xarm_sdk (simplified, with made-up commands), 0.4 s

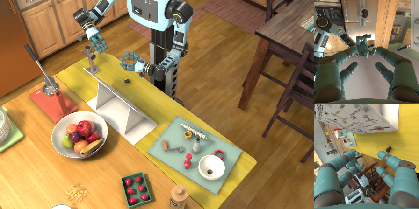R 422 -72 250, 13 77 -62, -25 -58 -77, 42, tips 19 -29 131, 19 29 131, -19 29 131, -19 -29 132. L 388 63 222, 21 -97 8, 98 21 -1, 36, tips 19 26 131, 19 -26 131, -19 -26 131, -19 26 131. Base. Camera 1296 966 1360, -51 -37 -77, -60 80 1
right.set_servo_cartesian([422.4, -71.8, 250.4, -128.8, 6.8, -15.1])
right.set_gripper_position(321)
right.move_thumb(18.8, -29.1, 131.1)
right.move_index(18.6, 29.3, 131.5)
right.move_middle(-18.6, 28.8, 131.1)
right.move_ring(-18.6, -28.8, 131.5)
left.set_servo_cartesian([387.6, 62.8, 221.8, -10.1, 85.2, -88.1])
left.set_gripper_position(273)
left.move_thumb(18.6, 25.8, 131.4)
left.move_index(18.6, -26.2, 130.9)
left.move_middle(-18.6, -25.7, 130.9)
left.move_ring(-18.6, 26.5, 131.1)
base.move(0.0, 0.0, 0.0)

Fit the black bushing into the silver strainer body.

right.set_servo_cartesian([410.8, -17.1, 259.2, -138.7, -11.9, 3.5])
right.move_index(18.6, 29.4, 131.4)
right.move_middle(-18.6, 28.8, 131.5)
right.move_ring(-18.6, -29.5, 131.7)
left.set_servo_cartesian([431.9, 138.5, 205.9, -73.6, 65.8, -133.1])
left.move_thumb(18.6, 25.6, 131.4)
left.move_index(18.6, -26.4, 130.9)
left.move_middle(-18.6, -26.5, 131.2)
left.move_ring(-18.6, 26.7, 131.1)
base.move(-0.1, -0.1, 0.0)
